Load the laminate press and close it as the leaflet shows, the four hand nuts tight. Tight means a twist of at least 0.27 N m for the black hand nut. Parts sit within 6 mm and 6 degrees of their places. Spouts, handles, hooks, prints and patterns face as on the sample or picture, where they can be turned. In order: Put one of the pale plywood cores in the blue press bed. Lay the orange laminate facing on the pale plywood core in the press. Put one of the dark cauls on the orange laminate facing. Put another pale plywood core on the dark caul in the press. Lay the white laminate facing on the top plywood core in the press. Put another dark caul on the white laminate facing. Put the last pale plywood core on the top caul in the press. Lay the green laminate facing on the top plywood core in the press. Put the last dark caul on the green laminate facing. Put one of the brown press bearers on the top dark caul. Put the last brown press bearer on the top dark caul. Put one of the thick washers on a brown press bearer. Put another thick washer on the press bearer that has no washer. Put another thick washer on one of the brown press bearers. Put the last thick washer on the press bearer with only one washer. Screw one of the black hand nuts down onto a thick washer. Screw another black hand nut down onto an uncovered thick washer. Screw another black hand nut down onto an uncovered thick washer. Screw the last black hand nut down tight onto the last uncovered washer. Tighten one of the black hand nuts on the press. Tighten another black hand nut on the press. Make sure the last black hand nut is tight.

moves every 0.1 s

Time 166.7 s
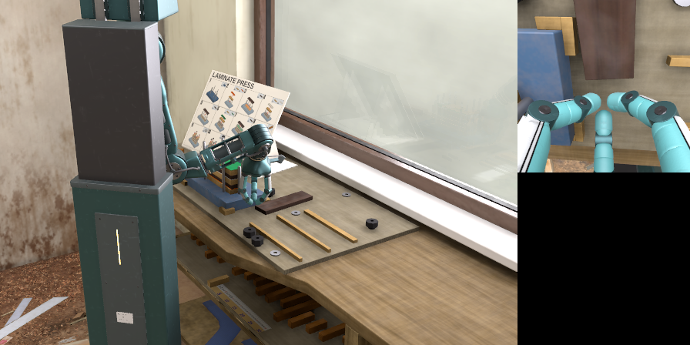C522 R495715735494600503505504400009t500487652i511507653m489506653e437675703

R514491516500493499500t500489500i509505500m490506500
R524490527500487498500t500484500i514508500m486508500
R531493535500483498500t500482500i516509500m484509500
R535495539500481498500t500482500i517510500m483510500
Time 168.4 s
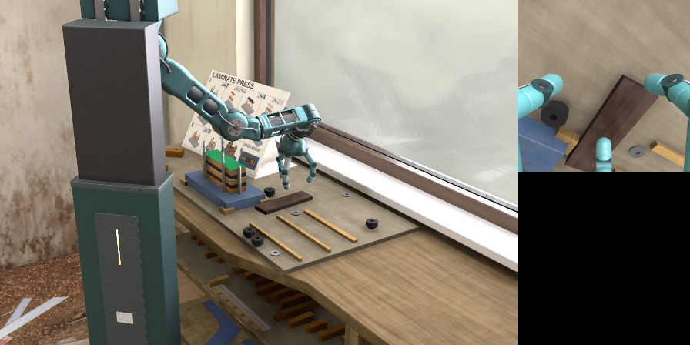C522 R527713770500600500559500420092t500445653i547527653m453527653e478651727

B467500500
B456500500
B454500500
B461500500
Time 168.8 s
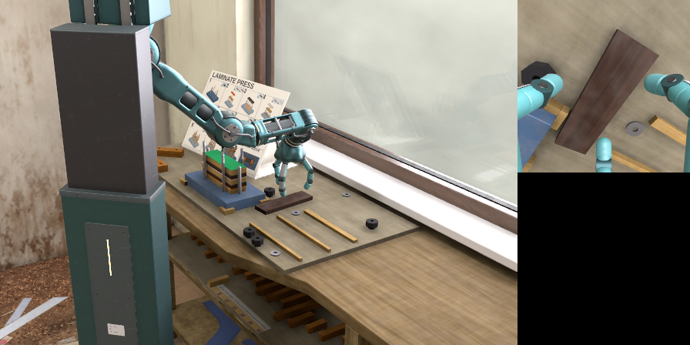C522 R523713753500600500559500419092t500445653i547527653m453527653e474651711

B476500500
hold
hold
hold
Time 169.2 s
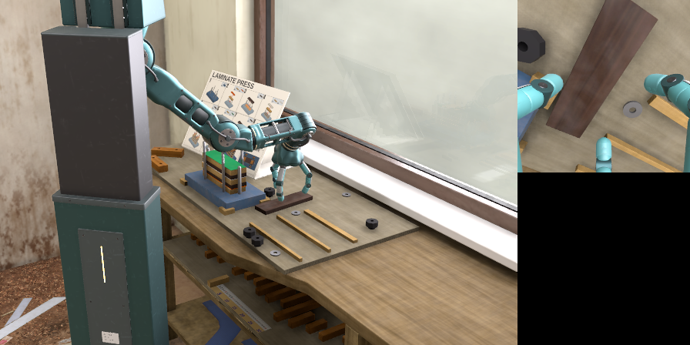C522 R522713748500600500559500420092t500445653i547527653m453527653e473651705

hold
hold
hold
hold
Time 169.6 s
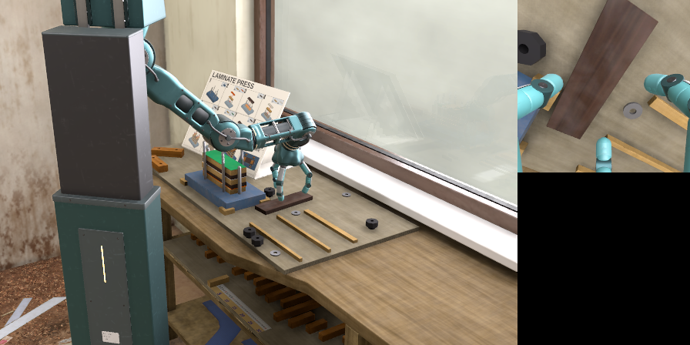C522 R522713747500600500559500419092t500445653i547527653m453527653e473651705

hold
hold
hold
hold
